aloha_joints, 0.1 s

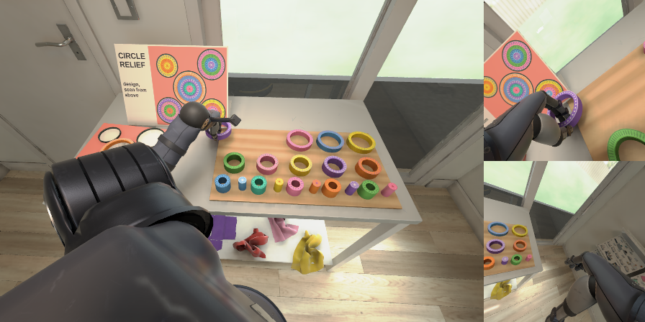R joints 91 35 -64 117 -115 105 -108, 499 -101 348, 0 0 -100, 100 0 0, 96, tips 15 -12 123, 21 106 124, 4 106 125, -13 107 122, -28 104 102. L joints -17 30 32 122 16 -81 32, 384 525 72, 7 5 -100, -72 -69 -8, 7, tips 15 -36 124, 23 -58 125, 7 -58 125, -10 -43 56, -22 -42 51. Torso joints 705. Base. Head 49 52. Camera 99 57 610, 40 47 -79, 75 -66 0
[-0.291, 0.525, 0.567, 2.123, 0.284, -1.413, 0.552, 0.07, 0.015, -0.036, 0.124, 0.023, -0.058, 0.125, 0.007, -0.058, 0.125, -0.010, -0.043, 0.056, -0.022, -0.042, 0.051, 1.585, 0.603, -1.121, 2.043, -2.010, 1.839, -1.879, 1.00, 0.015, -0.012, 0.123, 0.021, 0.106, 0.124, 0.004, 0.106, 0.125, -0.013, 0.107, 0.122, -0.028, 0.104, 0.102, 0.705, 0.000, 0.000, 0.000, 0.856, 0.906]

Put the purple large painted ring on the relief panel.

[-0.376, 0.499, 0.680, 2.142, 0.280, -1.418, 0.577, 0.00, 0.017, -0.052, 0.118, 0.022, -0.050, 0.123, 0.006, -0.050, 0.122, -0.010, -0.044, 0.055, -0.021, -0.042, 0.051, 1.586, 0.602, -1.121, 2.043, -2.010, 1.840, -1.879, 1.00, 0.015, -0.012, 0.123, 0.021, 0.106, 0.124, 0.004, 0.106, 0.125, -0.013, 0.107, 0.122, -0.028, 0.104, 0.102, 0.705, 0.000, 0.000, 0.000, 0.855, 0.906]
